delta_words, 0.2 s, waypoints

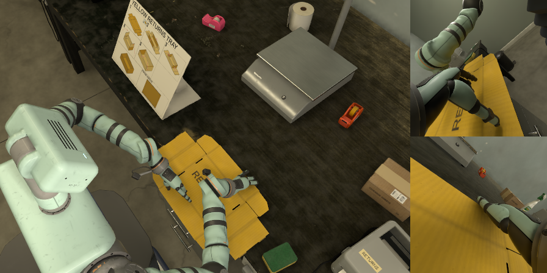R 135 1266 599, 13 98 15, 93 -17 32, 0, tips 54 81 67, 20 67 88, 4 71 93. L -88 1242 568, 22 96 -15, -78 26 57, 61, tips 13 11 103, 13 -89 104, 5 -37 63. Base. Camera 2062, 0 84 55, 100 0 0

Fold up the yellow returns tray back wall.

R right 1 tipaway 0t500500500i500500500m500500500 L right 34 up 15 away 15 tipaway 4 cw 5 tipleft 5 close 1t500500500i500501500m500500500 B500500500
